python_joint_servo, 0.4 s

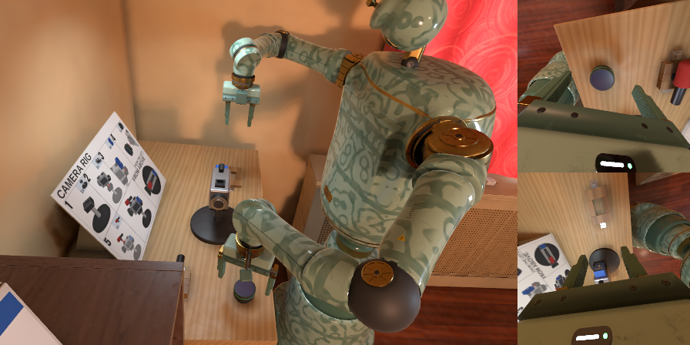R joints 97 58 -87 122 -125 114 121, 401 -246 282, 1 0 -100, -100 8 -1, 60. L joints 75 47 -98 110 -137 87 106, 402 209 83, 0 -1 -100, 90 -44 0, 110. Torso joints 368. Base. Camera 514 678 734, -18 -80 -57, -98 13 13
right.servo_j([1.695, 1.010, -1.524, 2.121, -2.181, 1.983, 2.112])
right.gripper.move(0.060)
left.servo_j([1.311, 0.829, -1.711, 1.927, -2.390, 1.523, 1.841])
left.gripper.move(0.110)
torso.move(0.368)
base.move(0.000, 0.000, 0.000)

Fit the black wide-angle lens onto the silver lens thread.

left.servo_j([1.303, 0.816, -1.716, 1.924, -2.408, 1.523, 1.856])
